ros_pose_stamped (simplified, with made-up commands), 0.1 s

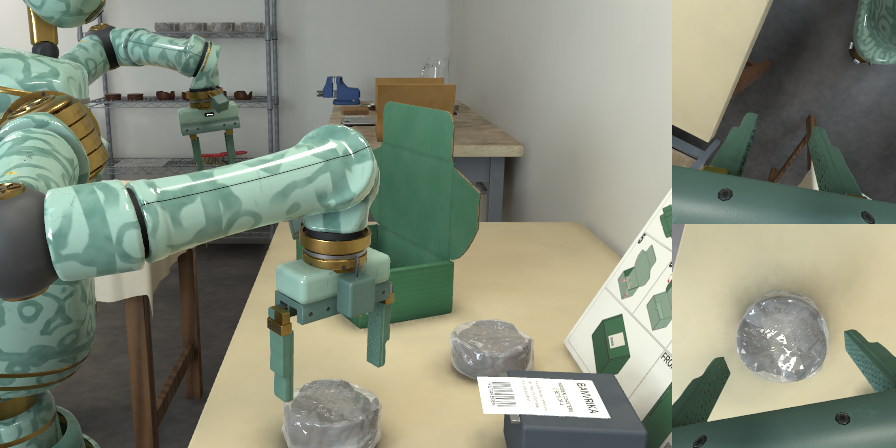R 338 -541 80, 0 6 -100, 97 25 1, 110. L 433 234 161, 11 0 -99, -98 17 -11, 50. Base. Camera 51 -1196 418, 40 88 -25, 91 -41 0
right_pose: {position: {x: 0.3380, y: -0.5413, z: 0.0803}, orientation: {x: -0.613, y: -0.789, z: -0.023, w: 0.019}}
right_gripper: {position: 0.1099}
left_pose: {position: {x: 0.4331, y: 0.2337, z: 0.1609}, orientation: {x: -0.643, y: 0.764, z: -0.035, w: 0.044}}
left_gripper: {position: 0.0502}
base: {forward: 0.0000, left: 0.0000, turn_left: 0.000}

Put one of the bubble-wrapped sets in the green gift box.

right_pose: {position: {x: 0.3372, y: -0.5434, z: 0.0361}, orientation: {x: -0.616, y: -0.788, z: -0.023, w: 0.018}}
left_pose: {position: {x: 0.4331, y: 0.2333, z: 0.1610}, orientation: {x: -0.643, y: 0.764, z: -0.035, w: 0.044}}
base: {forward: 0.0000, left: -0.0002, turn_left: 0.000}
